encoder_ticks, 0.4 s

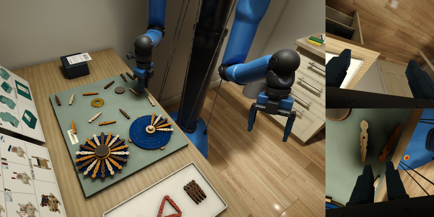R joints -29 -14 125 0 -111 -70, 306 -91 63, 0 0 -100, -99 -15 0, 23. L joints 45 -4 140 0 -112 -45, 325 460 201, 29 29 -91, -4 96 29, 94. Torso joints 723. Base. Camera 873 402 693, -59 -38 -72, -61 79 8
1720,1889,3473,2050,784,1256,23,2560,1997,3645,2048,773,1535,94,723,0,0,2048

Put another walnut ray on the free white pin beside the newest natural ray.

1922,1762,3554,2049,827,1217,23,2559,1998,3645,2047,774,1535,94,723,0,0,2048
